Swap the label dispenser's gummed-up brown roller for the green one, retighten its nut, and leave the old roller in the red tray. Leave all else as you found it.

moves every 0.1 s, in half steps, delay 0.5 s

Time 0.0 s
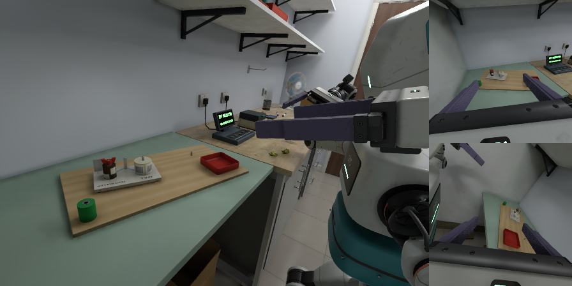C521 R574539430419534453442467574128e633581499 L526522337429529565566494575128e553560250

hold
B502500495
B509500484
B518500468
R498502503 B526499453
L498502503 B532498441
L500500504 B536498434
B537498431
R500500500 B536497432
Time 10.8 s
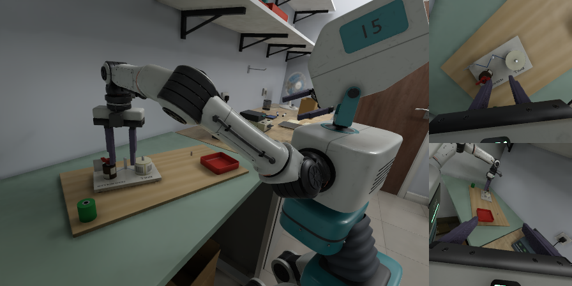C521 R580539468407534490478466592128e662581506 L432582404500600500599500513048e486517352

L514500441e506498431
L498500487
L474500531
L477502535
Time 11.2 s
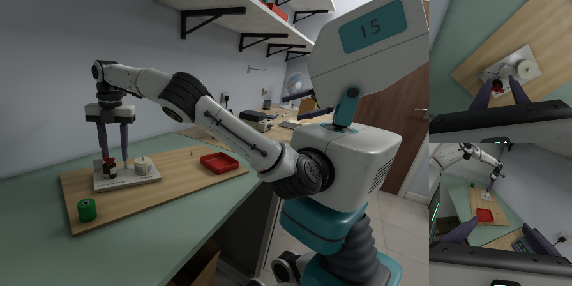C521 R580539468407534490478467592128e662581506 L423582402500600500599500513048e483520358

hold
hold
L500500500500500500460
L500500500500500500460
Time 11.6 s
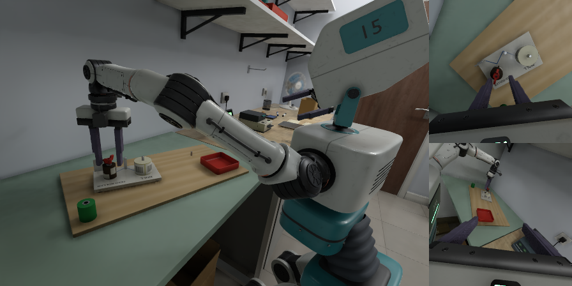C521 R580539468407534490478467592128e662581506 L421582398500600500599500513048e483521355

L500500500500500500460
hold
L500500500500500500460
L500500500500500500480
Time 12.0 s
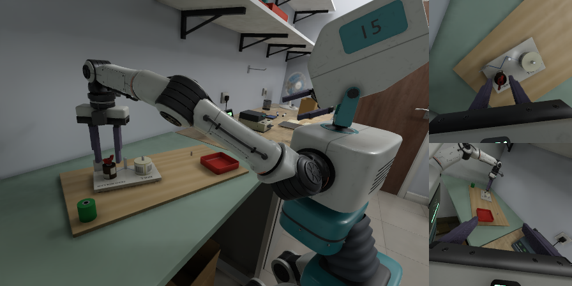C521 R580539468407534490478467592128e662581506 L420582400500600500599500513048e482522358

L500498500
L500496500
L500492500
hold
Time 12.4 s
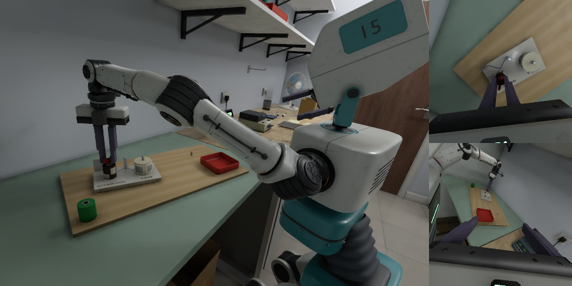C521 R580539468407534490478467592128e662581506 L420582400500600500599500513016e482522358

hold
hold
L502486501
L503472499500498500500
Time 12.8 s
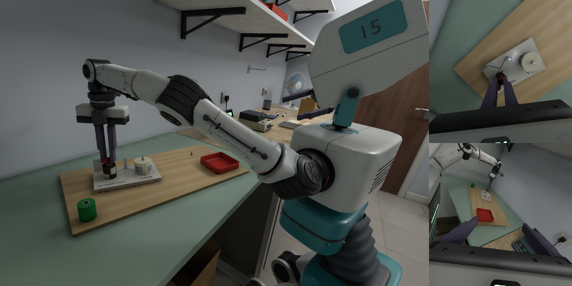C521 R580539468407534490478467592128e662581506 L420581400500600500599500513016e482522358

L511460490500486500500
L522458478500468500500
L536474466500444500500
L548494454500426500500
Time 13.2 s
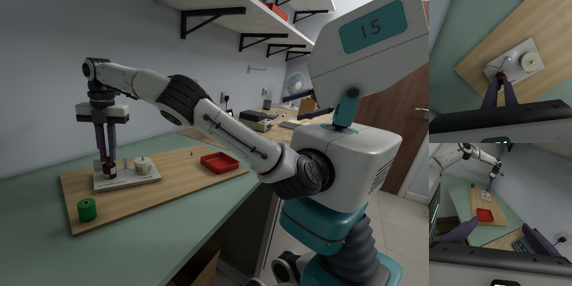C521 R580539468407534490478467592128e662581506 L420580400500600500599500513016e483521359

L553506450500420500500
L556510449501418498500
L555522451499418497500e527498423
L550538455499424497500
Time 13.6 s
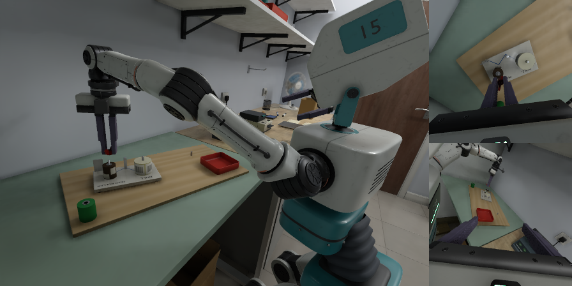C521 R580539468407534490478467592128e662581506 L424572397500600500596500530016e485518356

L534564469498450499500
L517586487500476500500
L505586496
L500570500
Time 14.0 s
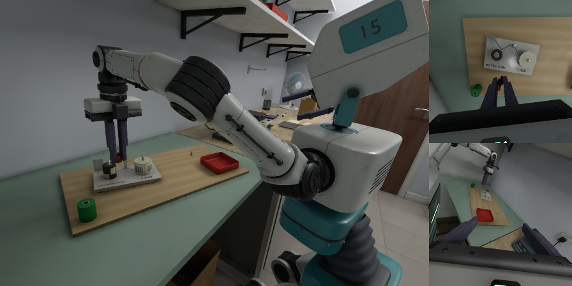C521 R580539468407534490478467592128e662581506 L437575385499600501556500583016e493513334

L500548500500500500500
L498528499
L500514500
L500506500500500500520
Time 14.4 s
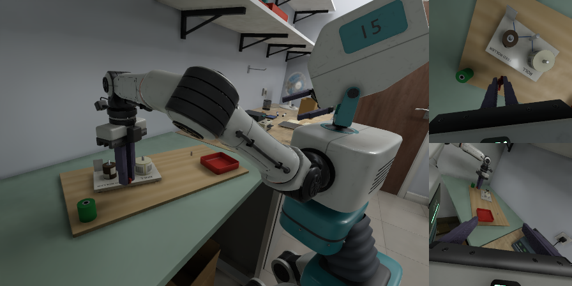C521 R580539468407534490478467592128e662581506 L442589381500600500534500594016e494516327

L500502500
hold
hold
hold
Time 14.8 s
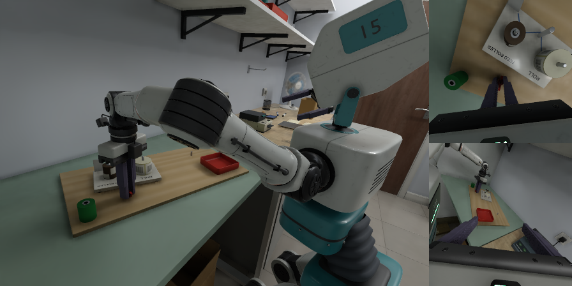C521 R580539468407534490478467592128e662581506 L442598381500600500534500594016e492520326

hold
hold
hold
L500474500
L500446500500500500503
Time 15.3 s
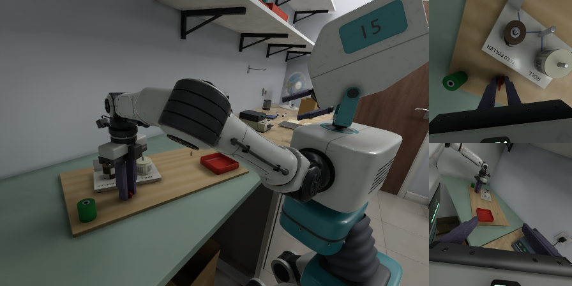C521 R580539468407534490478467592128e662581506 L442599381500600500534500594034e492520326

L499420502
L497408505501500505509
L488416521509500524500
L477434535517500542504
L470460543520498553500
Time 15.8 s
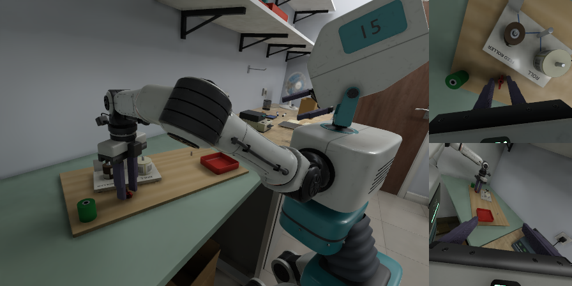C521 R580539468407534490478467592128e662581506 L442593381500600500534500594036e493518326

L465484547521498559504
L458508552522500557500
L452524550520502549500
L452542539512502530500
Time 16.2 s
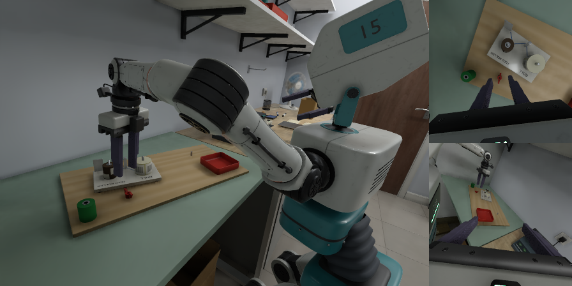C521 R580539468407534490478467592128e662581506 L439576385483598506534500594049e499513323

L454554526
L459554518
L465546512
L472536509502500501500
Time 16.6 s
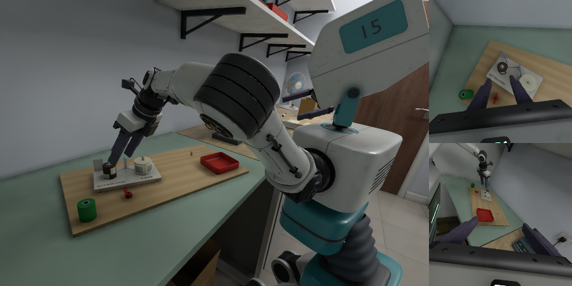C521 R580539468407534490478467592128e662581506 L431575394448584518533500594053e505512318

L477530507
L485520505
L494508503500500500460
L497500501500500500460
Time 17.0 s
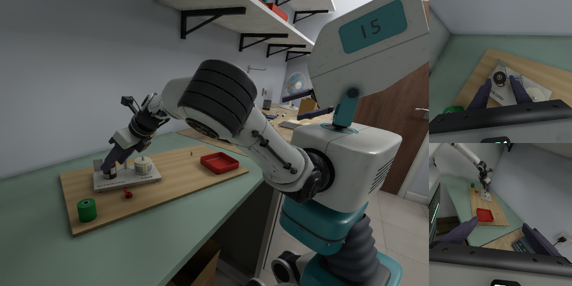C521 R580539468407534490478467592128e662581506 L422586400441578521534500594053e499514322

L500500500500500500460
hold
L500500500500500500460
L500500500500500500490
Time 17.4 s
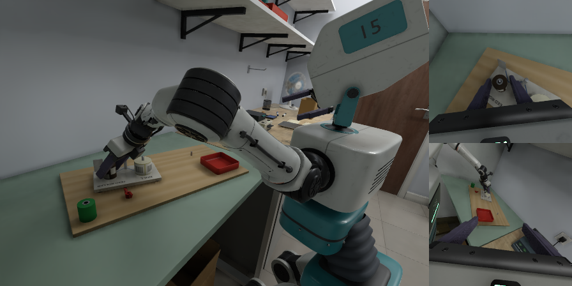C521 R580539468407534490478467592128e662581506 L418592401441578521534500594053e495517325

L500500500500500500490
L500500500500500500490
hold
hold
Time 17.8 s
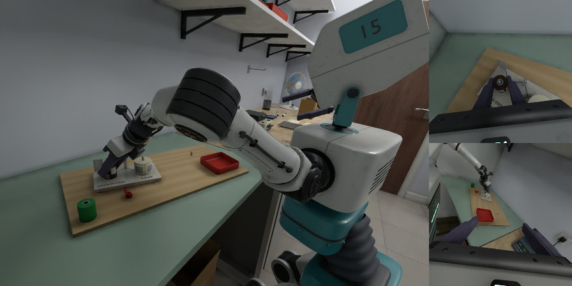C521 R580539468407534490478467592128e662581506 L417592401441578521534500594037e495517325

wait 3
L500476500
L500450500
L502434501
L502432501
L505426503500502500500
L515426509500508500500
L551448528500524500500
L586476546500538500500
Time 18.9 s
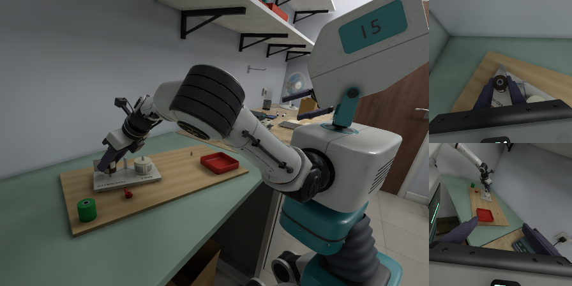C521 R580539468407534490478467592128e662581506 L418583401441578521534500594037e497515324

L606494556499546502500
L613500557500550500500
L614502558501552498500
L614502558501550498500
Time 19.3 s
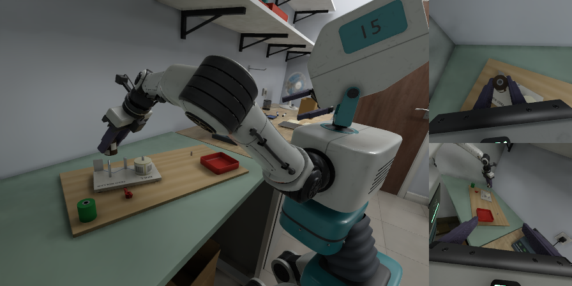C521 R580539468407534490478467592128e662581506 L420569403442578524539500592037e499513323

L614500558501550498500
L615502557501550498500
L616502555500552500500
L616502555500552500500
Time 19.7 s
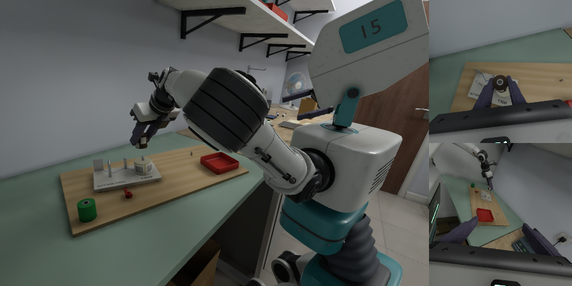C521 R580539468407534490478467592128e662581506 L446568416455577545571500570037e501517315

L618500556501550498500
L617502553499550497500
L616504552501550498500
L610510549501548498500
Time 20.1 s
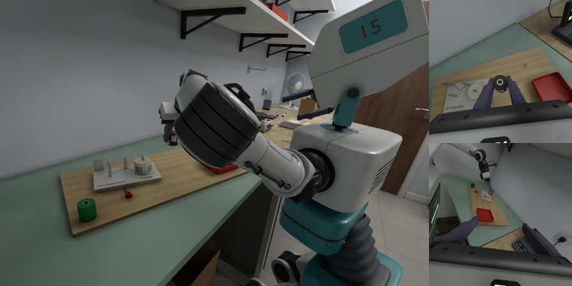C521 R580539468407534490478467592128e662581506 L471568429475578558592501539037e499520316

L590530540501540498500
L564552529501530498500
L535560516502516497500
L510554506
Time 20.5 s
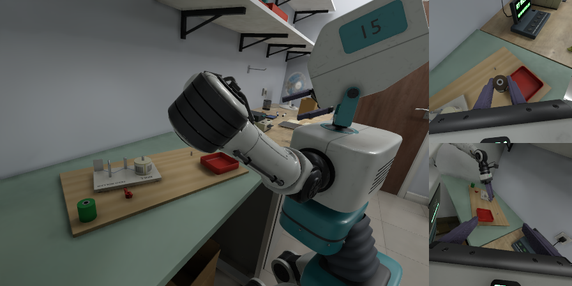C521 R580539468407534490478467592128e662581506 L496568441497578563600501503037e496517323

L500534500
hold
hold
hold
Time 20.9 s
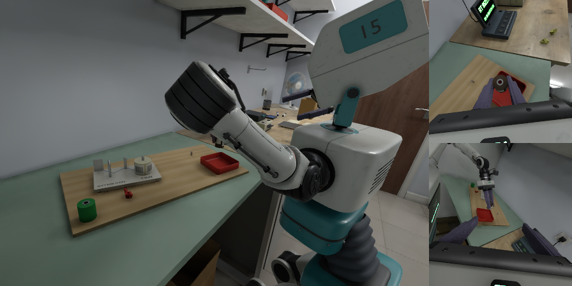C521 R580539468407534490478467592128e662581506 L510576447511578562598501481037e493515330

L502520492
L504540486
L504546489
L502542497
L500534500
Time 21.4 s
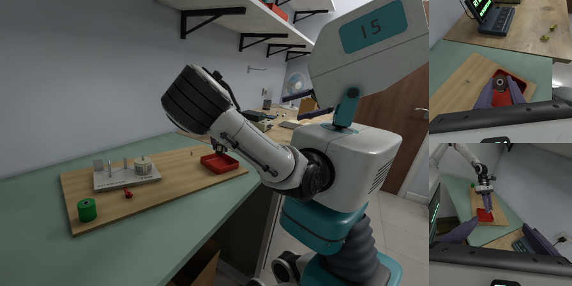C521 R580539468407534490478467592128e662581506 L511582447512577562598500481037e492516332

L500524500
L501514498
L500506500500500500517
hold
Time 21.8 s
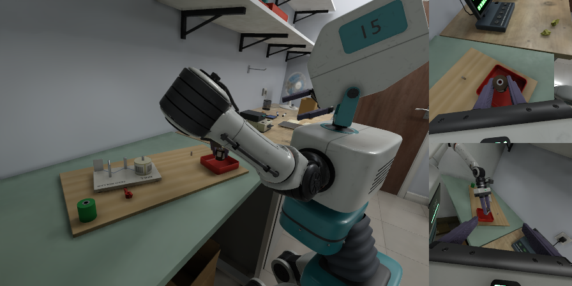C521 R580539468407534490478467592128e662581506 L512590445512577562598500481037e491517333

hold
hold
hold
hold
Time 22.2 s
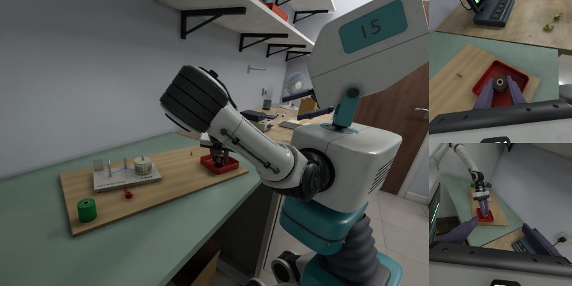C521 R580539468407534490478467592128e662581506 L512594445512577562598500481037e491516334

hold
hold
L499470495
L495438488500498500500
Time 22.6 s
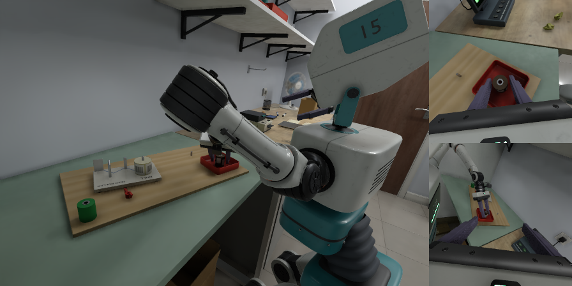C521 R580539468407534490478467592128e662581506 L512595445512577562598500481054e491516334

L490414478500494500500
L477408468500486500500e516518445
L453428449500466500500e525522434
L429458432500446500500e533528424
L419482424500438500500e536528431
L416496422497436501500e536520442
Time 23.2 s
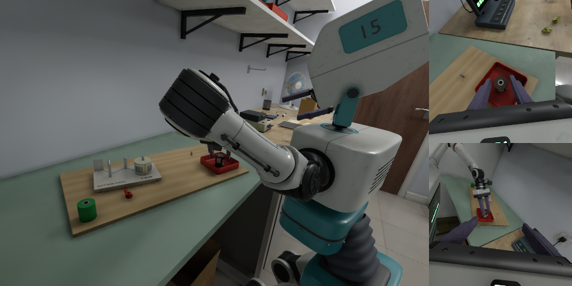C521 R580539468407534490478467592128e662581506 L511588444512577562598500481054e491517330

L416502422497434501500e542506453
L415502420497432501500e551490461
L414502417497434501500e558476469
L414502417499434502500
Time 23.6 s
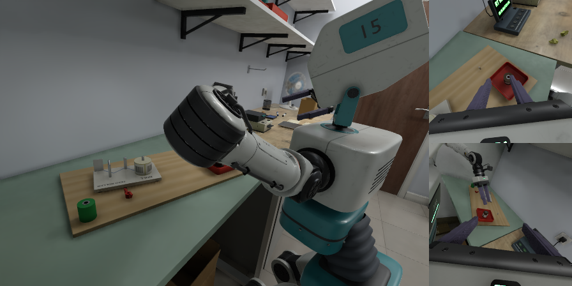C521 R580539468407534490478467592128e662581506 L500572431493577563599500511054e499525312

L417500416499432502500
L420500415497432501500
L421500414498434499500
L424500413500436500500e515472514
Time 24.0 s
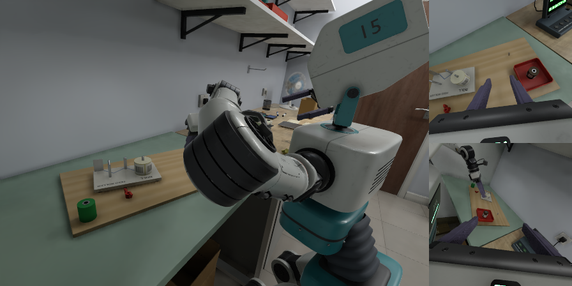C521 R580539468407534490478467592128e662581506 L482572414465578553583499556054e509525303

L424500413499436502500e493484517
L425502414499436502500
L427502415499436502500e480484530
L429504416497436501500e467494529
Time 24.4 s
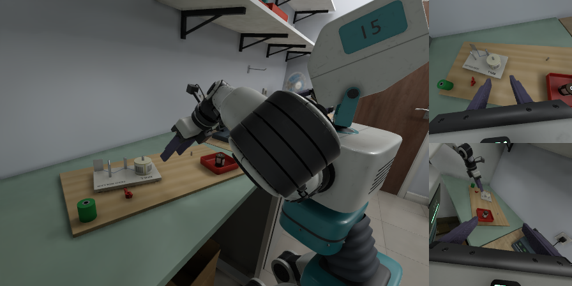C521 R580539468407534490478467592128e662581506 L465572396445578530547500588054e518516303

L430522422498442499500e462498529
L436540432499452502500
L454550456499472502500
L472552481
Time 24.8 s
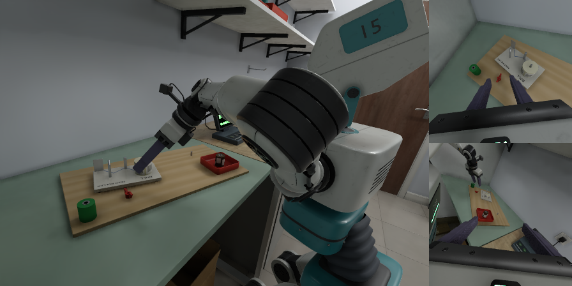C521 R580539468407534490478467592128e662581506 L449572377437578501501499600054e516513307

L487534495
L496512500
hold
hold
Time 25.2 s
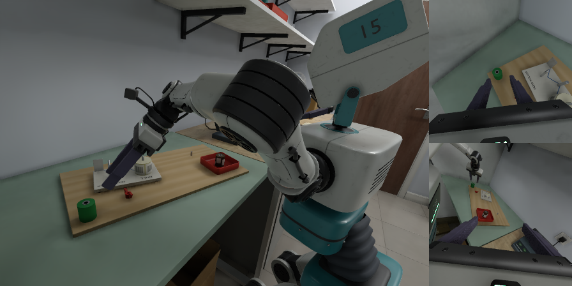C521 R580539468407534490478467592128e662581506 L435578361442578476462500593054e508514312

L490516497
L479530492
L471538490
L469538489
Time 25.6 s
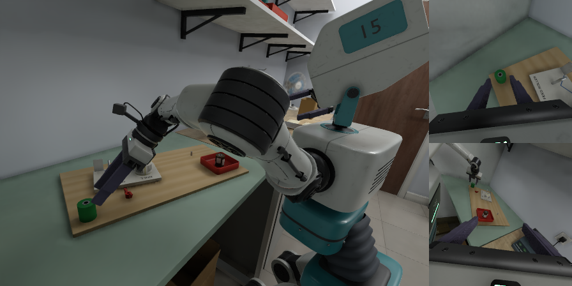C521 R580539468407534490478467592128e662581506 L432584360442578476461500592054e507515312

L474534489
L479530492
L487518495
L494508499
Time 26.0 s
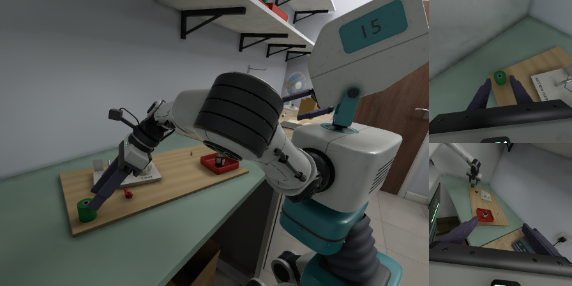C521 R580539468407534490478467592128e662581506 L428589358442578476461500592054e504517312

hold
hold
L500500500500500500460
L500500500500500500460
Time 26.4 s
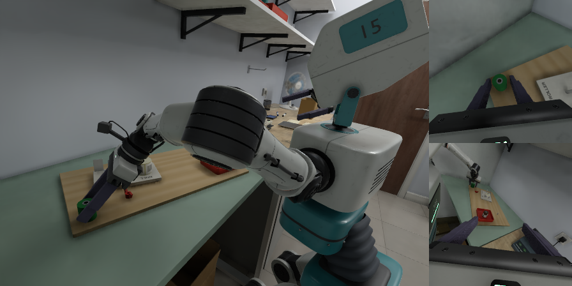C521 R580539468407534490478467592128e662581506 L424595356442578476461500592054e502520312

L500500500500500500460
hold
L500500500500500500463
hold
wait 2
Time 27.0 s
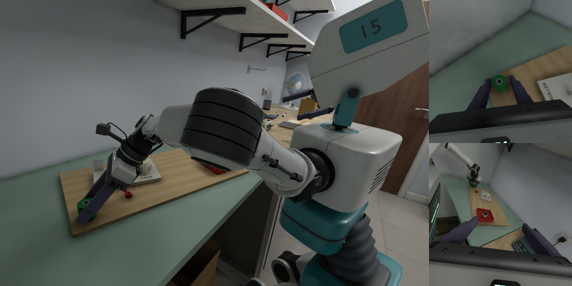C521 R580539468407534490478467592128e662581506 L423596356442578476461500592045e501521312

L500472500
L500444500
L500422500
L499414502
L498412515500508500500
L496422535499518502500
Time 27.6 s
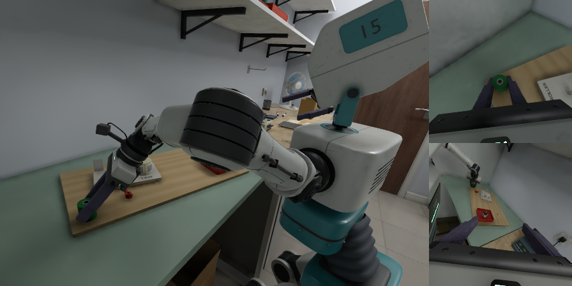C521 R580539468407534490478467592128e662581506 L423594356442578476461500592037e502520312

L490452568499532502500
L486482594500546500500
L485498607500552500500
L486502610502552501500
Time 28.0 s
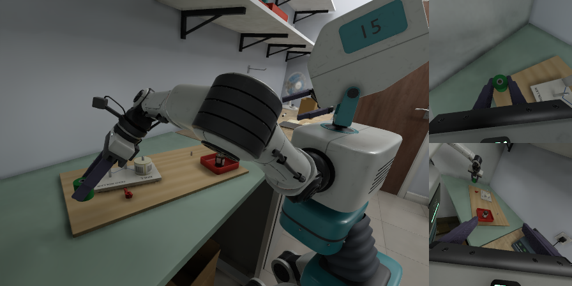C521 R580539468407534490478467592128e662581506 L423576358442578477463500593037e506516312

L488502611502552501500
L489504605502552501500
L492512584502542501500
L495524555503528499500
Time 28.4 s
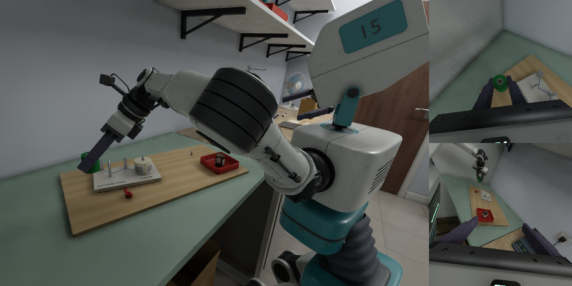C521 R580539468407534490478467592128e662581506 L420569376438578495493501600037e502516315

L498526527
L499526509502504501500
L502522501
L501518498
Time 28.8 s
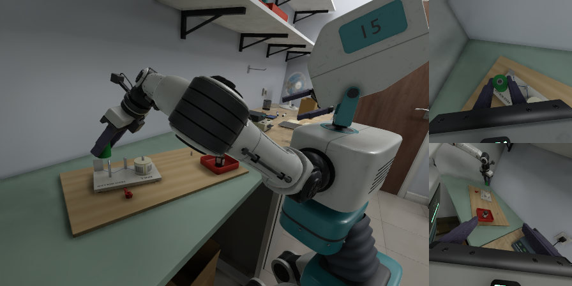C521 R580539468407534490478467592128e662581506 L418571397440578517528501596037e496519320

hold
L500502500
hold
hold
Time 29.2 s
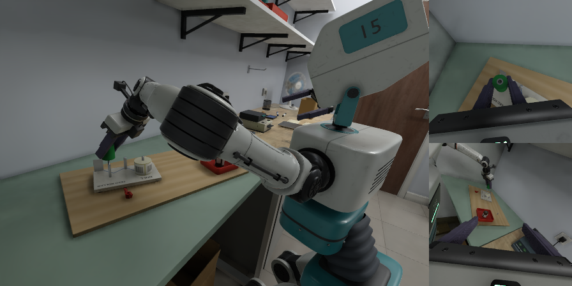C521 R580539468407534490478467592128e662581506 L418576401441577522534500594037e494522320

L500522500
L500544500
L500554500
L499552502
L499538502
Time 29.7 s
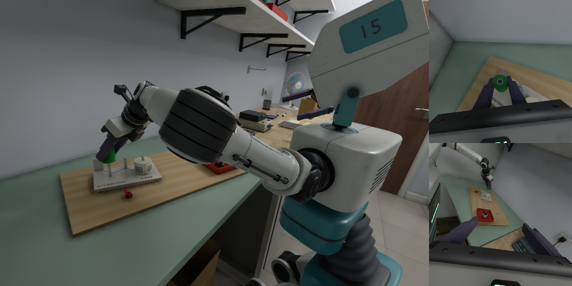C521 R580539468407534490478467592128e662581506 L418578401441578522534500594037e493523320

L500524500
L500514500
L499508502500500500516
hold
